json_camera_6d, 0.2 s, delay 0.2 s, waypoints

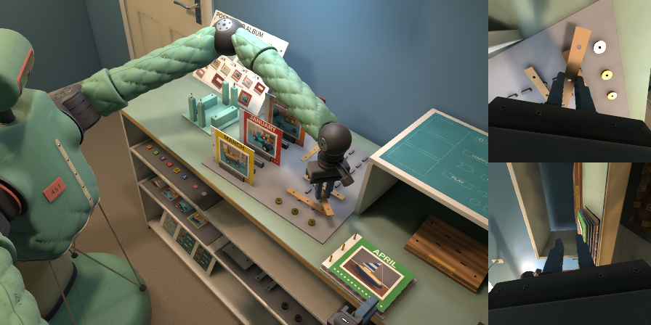R 301 338 954, 74 -45 50, 10 81 57, 22. L 232 94 1196, -2 74 67, -98 11 -15, 19. Base. Camera 1758, 1 -74 -67
{"right": {"position": [0.301, 0.338, 0.954], "rotation": [0.666, 0.376, -0.645, 0.098, 0.812, 0.575], "gripper": 0.022}, "left": {"position": [0.232, 0.094, 1.196], "rotation": [0.186, 0.662, -0.726, -0.982, 0.113, -0.149], "gripper": 0.019}, "base": [0.000, 0.000, 0.000]}

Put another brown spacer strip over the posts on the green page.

{"right": {"position": [0.293, 0.344, 0.949], "rotation": [0.672, 0.375, -0.639, 0.101, 0.808, 0.581], "gripper": 0.022}, "left": {"position": [0.244, 0.131, 1.152], "rotation": [-0.125, 0.666, -0.736, -0.992, -0.092, 0.085], "gripper": 0.000}, "base": [0.000, 0.000, 0.000]}
